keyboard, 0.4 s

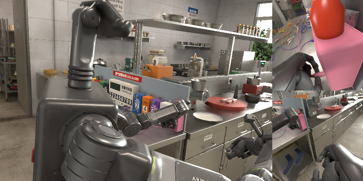R 374 394 746, -60 74 29, 44 1 90, 10, tips 18 29 106, 17 65 108, 7 43 74, -10 40 66, -21 40 59. L 239 492 1221, 23 93 27, 73 1 -68, 1, tips 16 -35 106, 21 -57 108, 6 -45 63, -10 -43 56, -22 -42 51. Base. Camera 526, 1 21 98, 100 -6 0

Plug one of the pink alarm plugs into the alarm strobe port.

L> d1 f1 w1 q1 x1 thumb 2 -10 -9 index 2 9 -9
